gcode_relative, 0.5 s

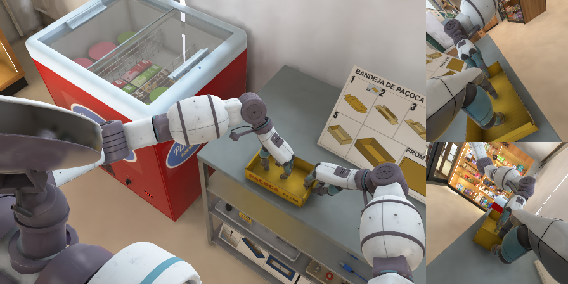R 727 -283 32, 3 35 -93, 7 93 36, 0, tips 24 52 150, 26 72 154, 9 56 79. L 737 -146 22, 0 0 -100, 8 100 0, 24, tips 21 -27 153, 23 -88 154, 9 -55 91. Base. Camera 8 -383 1122, 52 34 -78, 50 -86 -4

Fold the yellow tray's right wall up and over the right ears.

T1 G91 G1 X-0.6 Y0.3 Z-17.6 A-4.1 B0.4 C0.3 S0.0
T1 M100 (thumb) -1.2 -3.4 2.0
T1 M100 (index) -1.0 5.2 1.7
T2 G91 G1 X0.0 Y0.0 Z0.0 A0.0 B0.0 C0.0 S24.6
